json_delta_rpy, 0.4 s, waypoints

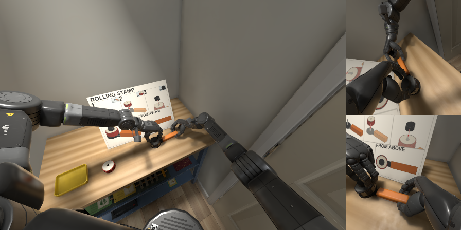R 535 110 18, -37 43 -83, 76 65 0, 22, tips 15 28 124, 24 66 125, 7 66 124, -11 43 56, -22 42 50. L 448 209 55, 0 0 -100, -64 77 0, 38, tips 15 -20 125, 23 -73 126, 7 -73 126, -10 -41 66, -21 -39 59. Base. Camera 72 20 659, 68 15 -71, 22 -98 0

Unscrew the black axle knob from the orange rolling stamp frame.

{"right": {"position": {"x": -0.2, "y": 0.2, "z": -0.1}, "grip": 0.08, "thumb": {"thumb_x": 1.9, "thumb_y": 23.0, "thumb_z": -8.0}, "index": {"index_x": -2.2, "index_y": -12.0, "index_z": -4.0}, "middle": {"middle_x": -1.1, "middle_y": -9.0, "middle_z": -3.0}, "ring": {"ring_x": 0.3, "ring_y": -0.5, "ring_z": 0.1}, "little": {"little_x": -0.2, "little_y": -0.1, "little_z": -0.3}}, "left": {"position": {"x": 0.1, "y": 0.2, "z": 0.0}, "rotation": {"roll": -0.1, "pitch": 0.0, "yaw": -18.6}, "thumb": {"thumb_x": 0.2, "thumb_y": -0.4, "thumb_z": -0.8}, "index": {"index_x": 0.0, "index_y": -0.1, "index_z": 0.0}, "middle": {"middle_x": 0.0, "middle_y": -0.1, "middle_z": 0.0}, "ring": {"ring_x": -0.1, "ring_y": 0.0, "ring_z": 0.1}, "little": {"little_x": -0.5, "little_y": 0.0, "little_z": 0.0}}, "base": {"forward": 0.0, "left": 0.1, "turn_left": 0.0}}
